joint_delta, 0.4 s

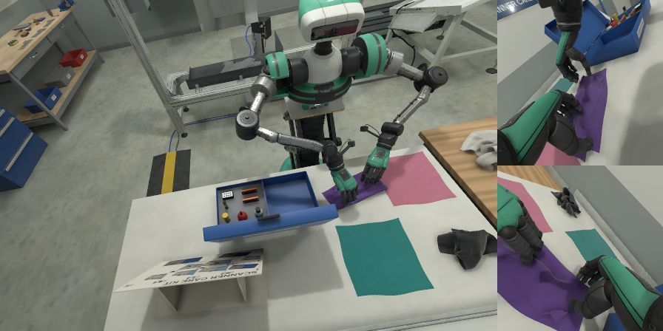R joints 89 37 -99 105 -132 55 -121, 519 -26 909, 3 0 -100, 91 42 3, 40, tips 15 19 125, 21 74 125, 4 74 126, -12 75 121, -28 77 109. L joints 43 65 -63 125 40 -34 27, 442 104 884, 20 -18 -96, -72 64 -27, 55, tips 15 -12 124, 21 -81 125, 4 -81 125, -12 -82 122, -28 -84 110. Torso joints 280. Base. Camera 974 -364 1781, -62 -4 -78, 12 98 -14

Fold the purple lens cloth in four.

R477554494577395469543501t500499500i500500500m500500500r500500500l500500500 L499500500499498502501501t501500500i500500500m500500500r500500500 B500500500
